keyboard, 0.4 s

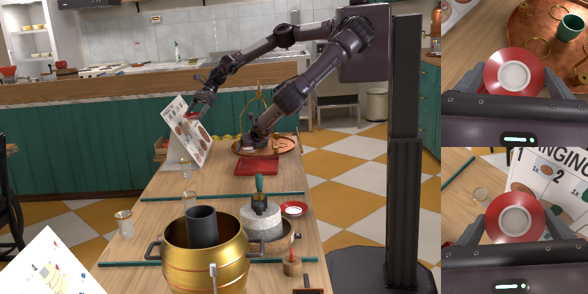R -160 424 1843, -57 70 -43, -60 0 80, 93. L 72 583 1804, -27 62 74, 94 0 34, 94. Base. Camera 651, -3 30 95, 100 10 0

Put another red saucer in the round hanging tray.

R> x6 L> d13 f2 w32 e3 x6
